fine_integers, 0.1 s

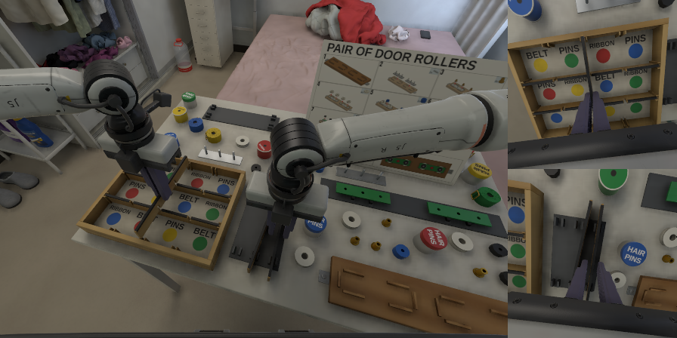R 344 -56 37, 0 -1 -100, -27 -96 1, 21. L 419 208 68, -5 2 -100, -27 -96 0, 4. Base. Head 0 52. Camera 145 0 507, 62 0 -79, 0 -100 0
34413,-5551,3690,31048,-4229,-13,2093,41946,20768,6805,-31026,4186,882,430,0,0,0,9,9068

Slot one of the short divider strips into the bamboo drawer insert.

34410,-5553,2690,31068,-4231,23,2093,42225,20779,6406,-31094,4197,594,48,0,-3,0,14,9063
